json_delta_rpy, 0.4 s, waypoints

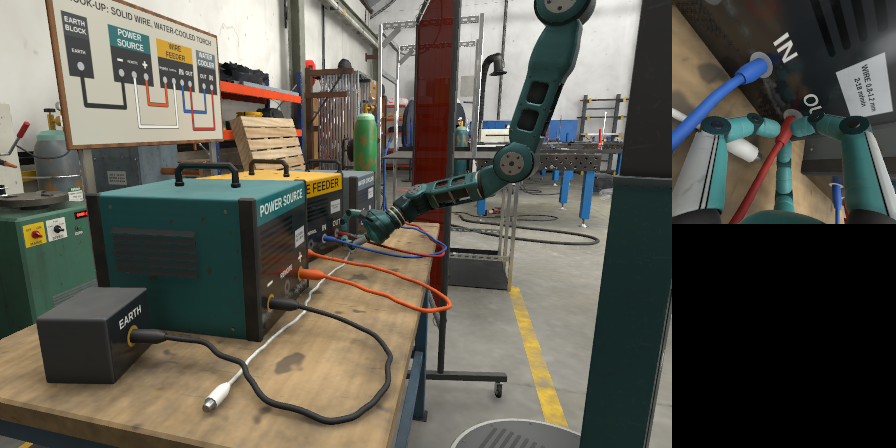R 574 146 44, 91 22 -34, 37 -80 47, 14, tips 0 -14 137, 15 8 137, -13 8 137. Base. Camera -214 1048 344, 66 -72 -22, -74 -67 -1

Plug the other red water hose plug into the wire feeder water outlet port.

{"arm": {"position": {"x": 0.6, "y": 0.1, "z": -0.7}, "rotation": {"roll": 0.0, "pitch": 0.1, "yaw": 0.0}, "grip": 0.00, "thumb": {"thumb_x": 0.0, "thumb_y": 14.8, "thumb_z": -12.8}, "index": {"index_x": -21.1, "index_y": -12.5, "index_z": -20.1}, "middle": {"middle_x": 20.6, "middle_y": -11.6, "middle_z": -20.2}}}
